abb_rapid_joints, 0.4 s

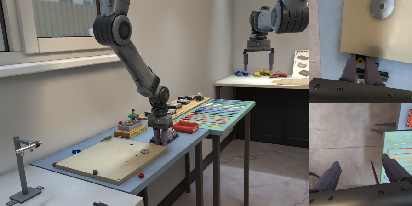R joints 16 -5 -17 81 -1 -98 19, 508 -95 1100, 0 0 -100, 0 100 0, 94. L joints -21 9 -7 73 -8 -50 8, 204 261 819, 0 1 -100, 13 99 1, 22. Torso joints 763. Base. Camera -828 -188 1239, 89 40 -21, 40 -91 -6
T_ROB_R: MoveAbsJ [16.2,-5.2,-16.9,80.6,-0.9,-97.6,18.5], vmax, fine, tool0;
T_ROB_R: g_MoveTo 94.0;
T_ROB_L: MoveAbsJ [-21.1,8.6,-7.5,72.5,-7.7,-50.4,8.3], vmax, fine, tool0;
T_ROB_L: g_MoveTo 22.3;
Set_torso [763.2];
Set_base [0.0,0.0,0.0];

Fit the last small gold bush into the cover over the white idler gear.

T_ROB_L: MoveAbsJ [-20.6,8.5,-7.6,71.5,-7.6,-49.8,8.2], vmax, fine, tool0;
T_ROB_L: g_MoveTo 0.3;
Set_base [0.0,-0.1,0.0];
